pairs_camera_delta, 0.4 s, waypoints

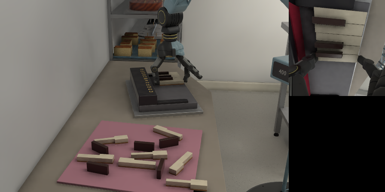R 116 -75 1585, 4 92 39, 99 -10 14, 105, tips 0 -62 176, 30 126 155, 0 66 179, -30 123 158. Base. Camera 610, 0 -92 -39

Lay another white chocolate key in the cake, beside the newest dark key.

position x=+0 y=+0 z=+0 rotation rx=+0.5 ry=-0.6 rz=+0.1 grip=+16 thumb thumb_x=+0 thumb_y=-9 thumb_z=-1 index index_x=+0 index_y=-1 index_z=+1 middle middle_x=+0 middle_y=+6 middle_z=-1 ring ring_x=+0 ring_y=+2 ring_z=-2 | base forward=+0 left=+0 turn_left=+0.0
